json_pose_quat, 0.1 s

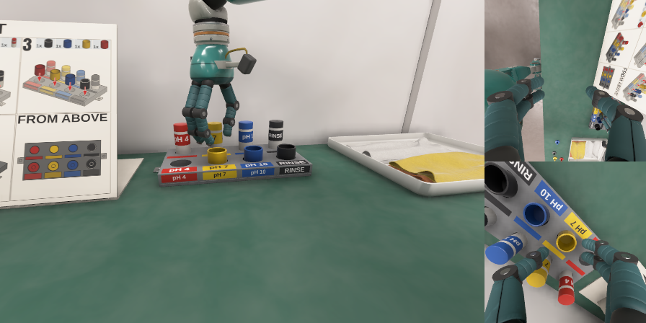R 622 -61 901, 0 -1 -100, -71 71 -1, 50, tips 0 -34 146, 12 33 146, -12 33 146. L 369 249 1152, 0 1 -100, 100 -1 0, 64, tips 0 41 145, 12 -40 147, -12 -40 147. Base. Head -12 20. Camera 193 -19 999, 92 -20 -34, -21 -98 0
{"right": {"position": [0.622, -0.061, 0.901], "rotation": [0.002, 0.383, -0.924, 0.005], "gripper": 0.050, "thumb": [0.000, -0.034, 0.146], "index": [0.012, 0.033, 0.146], "middle": [-0.012, 0.033, 0.146]}, "left": {"position": [0.369, 0.249, 1.152], "rotation": [0.002, -0.711, -0.703, -0.002], "gripper": 0.064, "thumb": [0.000, 0.041, 0.145], "index": [0.012, -0.040, 0.147], "middle": [-0.012, -0.040, 0.147]}, "base": [0.000, 0.000, 0.000], "head": [-0.210, 0.350]}

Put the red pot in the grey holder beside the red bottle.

{"right": {"position": [0.622, -0.065, 0.904], "gripper": 0.052, "thumb": [0.000, -0.036, 0.146], "index": [0.012, 0.034, 0.146], "middle": [-0.012, 0.034, 0.146]}, "left": {"gripper": 0.065, "index": [0.012, -0.041, 0.147], "middle": [-0.012, -0.041, 0.147]}}
